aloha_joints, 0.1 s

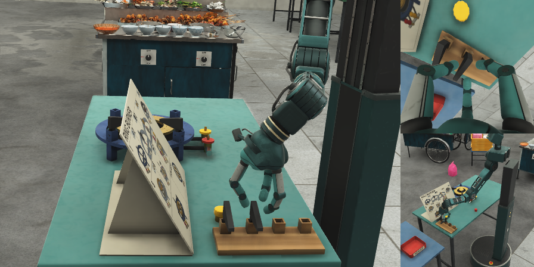R joints -60 37 59 -39 -85 -110, 394 400 97, -1 -7 -100, -98 20 0, 40, tips 0 -28 152, 24 14 153, -24 14 152. Torso joints 776. Base. Camera 848 1333 614, -30 -89 -34, -95 30 5
[-1.048, 0.641, 1.022, -0.682, -1.490, -1.917, 0.27, 0.000, -0.028, 0.152, 0.024, 0.014, 0.153, -0.024, 0.014, 0.152, 0.776, 0.000, 0.000, 0.000]

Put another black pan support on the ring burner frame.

[-1.047, 0.647, 0.956, -0.686, -1.441, -1.877, 0.27, 0.000, -0.028, 0.152, 0.024, 0.014, 0.153, -0.024, 0.014, 0.152, 0.776, 0.000, 0.000, 0.000]
